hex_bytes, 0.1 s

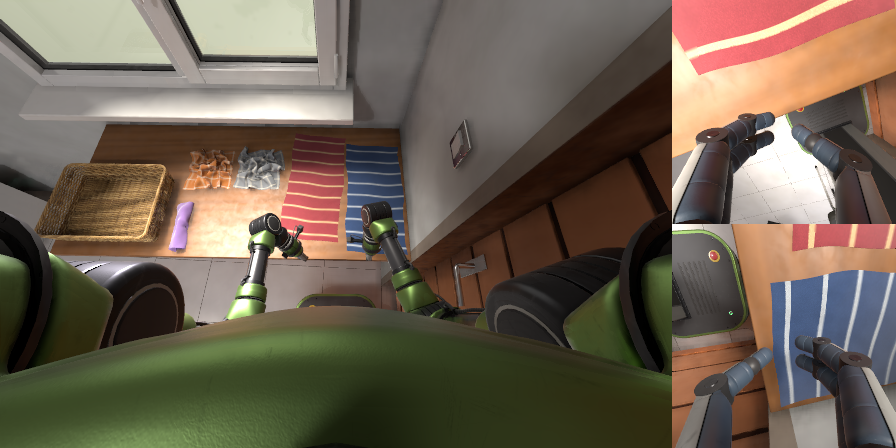R 121 931 270, 0 99 17, 2 -17 99, 24, tips 0 -21 146, 12 20 147, -12 20 147. L -156 951 242, 0 100 2, 87 1 -49, 18, tips 0 17 144, 12 -18 145, -12 -17 146. Base. Head 0 69. Camera 1009, 0 93 36, 100 0 0

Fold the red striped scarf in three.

87C82F813814800817CD88008008008008008008008008008247A18008108108D7CFB800800800800800800800800800800800800800800
